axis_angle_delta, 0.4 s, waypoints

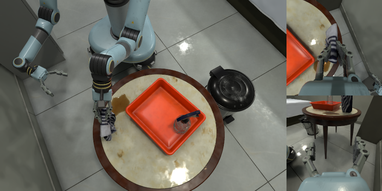R 606 -120 501, 19 96 -20, 98 -17 8, 104. L 748 210 656, 57 3 -82, 29 -94 17, 5. Camera 905 452 1397, -36 -14 -92, -26 96 -5

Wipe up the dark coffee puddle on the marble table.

right position: 0.0 0.0 0.0; rotation: 0.58 -0.73 -0.35 0.2
left position: -5.4 0.3 -5.2; rotation: 0.95 0.31 0.01 0.2; gripper: 0.6
